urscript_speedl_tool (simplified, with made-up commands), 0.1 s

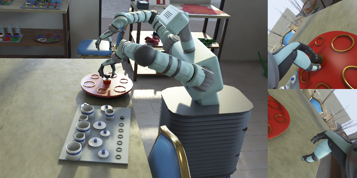R -140 615 1634, 0 100 0, -97 0 -24, 57, tips 13 4 105, 17 74 105, 3 74 105. L -97 674 1377, 1 100 0, 98 -1 -18, 38, tips 12 -14 104, 18 -64 105, 3 -64 106. Base. Camera 765, 3 48 88, 100 -7 0

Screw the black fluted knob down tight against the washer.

right: speedl(in_tool([0.000, 0.000, 0.000, 0.00, 0.00, 0.00]), a=5)
right: rq_move(73)
right: set_thumb([0.000, 0.000, 0.000])
right: set_index([0.000, 0.000, 0.000])
right: set_middle([0.000, 0.000, 0.000])
left: speedl(in_tool([0.003, -0.003, 0.003, 0.04, 0.03, -1.88]), a=5)
left: rq_move(135)
left: set_thumb([0.000, 0.000, 0.000])
left: set_index([0.000, 0.000, 0.000])
left: set_middle([0.000, 0.000, 0.000])
set_base([0.000, 0.000, 0.00])
